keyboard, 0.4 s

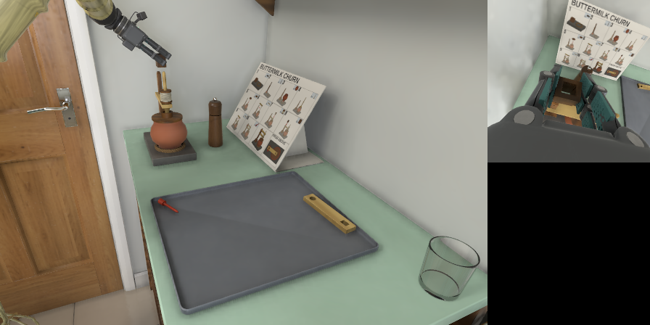R -289 187 1178, 70 64 31, 41 0 -91, 36. Base. Camera 521, 1 46 89, 100 -3 0

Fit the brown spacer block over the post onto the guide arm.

> a11 f7 w7 e1 x10
